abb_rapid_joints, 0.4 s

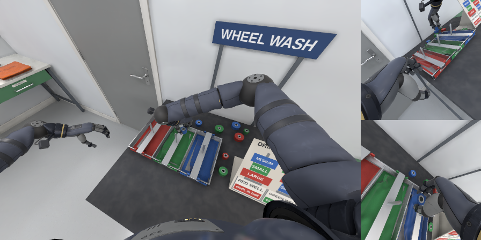R joints 88 11 -112 94 63 -99 125, 508 -80 172, -14 -16 -98, 74 -67 0, 27, tips 15 25 124, 24 67 126, 6 66 125, -10 43 56, -22 42 51. L joints 42 64 -55 75 130 -64 -70, 503 342 165, -10 -34 -93, -50 83 -25, 60, tips 15 -9 124, 21 -84 125, 4 -84 125, -13 -84 122, -27 -86 109. Torso joints 846. Base. Head -8 50. Camera 127 -10 713, 64 -9 -77, -14 -99 0
T_ROB_R: MoveAbsJ [87.8,11.3,-112.5,93.7,62.9,-98.7,124.8], vmax, fine, tool0;
T_ROB_R: g_MoveTo 26.6;
T_ROB_R: Set_thumb [15.4,25.2,124.4];
T_ROB_R: Set_index [23.6,67.2,125.6];
T_ROB_R: Set_middle [5.6,66.4,125.2];
T_ROB_R: Set_ring [-10.3,43.1,55.9];
T_ROB_R: Set_little [-22.1,42.2,50.7];
T_ROB_L: MoveAbsJ [42.0,64.4,-54.8,75.0,129.7,-64.1,-69.5], vmax, fine, tool0;
T_ROB_L: g_MoveTo 60.1;
T_ROB_L: Set_thumb [14.6,-9.0,124.0];
T_ROB_L: Set_index [21.3,-84.2,125.0];
T_ROB_L: Set_middle [4.3,-84.0,125.2];
T_ROB_L: Set_ring [-12.7,-84.4,121.7];
T_ROB_L: Set_little [-27.1,-86.4,108.7];
Set_torso [846.4];
Set_base [0.0,0.0,0.0];
Set_head [-7.9,50.0];

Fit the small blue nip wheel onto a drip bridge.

T_ROB_R: MoveAbsJ [86.7,6.0,-112.1,89.5,61.5,-97.6,122.0], vmax, fine, tool0;
T_ROB_R: g_MoveTo 11.7;
T_ROB_R: Set_thumb [14.4,38.2,121.4];
T_ROB_R: Set_index [22.3,60.2,124.1];
T_ROB_R: Set_middle [6.6,61.4,123.1];
T_ROB_R: Set_ring [-10.8,43.5,55.4];
T_ROB_R: Set_little [-21.4,41.3,51.4];
T_ROB_L: MoveAbsJ [42.0,64.3,-54.8,74.7,129.8,-64.1,-69.7], vmax, fine, tool0;
T_ROB_L: g_MoveTo 59.6;
T_ROB_L: Set_thumb [14.6,-9.1,124.0];
T_ROB_L: Set_index [21.3,-84.3,124.9];
T_ROB_L: Set_middle [4.4,-84.1,125.2];
T_ROB_L: Set_ring [-12.6,-83.8,121.7];
T_ROB_L: Set_little [-27.1,-85.6,109.3];
Set_torso [848.1];
Set_base [0.2,0.0,0.0];
